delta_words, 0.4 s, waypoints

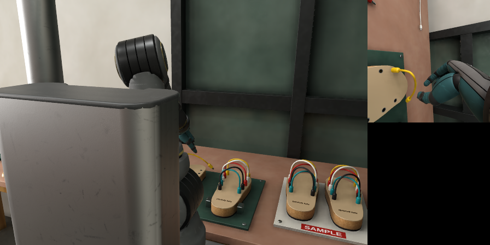R 33 345 965, 53 85 7, -7 -4 100, 9, tips 13 23 104, 13 51 105, 5 37 62. Base. Camera 454, 0 26 97, 100 1 0

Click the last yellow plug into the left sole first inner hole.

R right 47 down 6 away 2 tipnear 3 cw 2 tipleft 13 close 4t500503500i499502500m500500500 B500500500
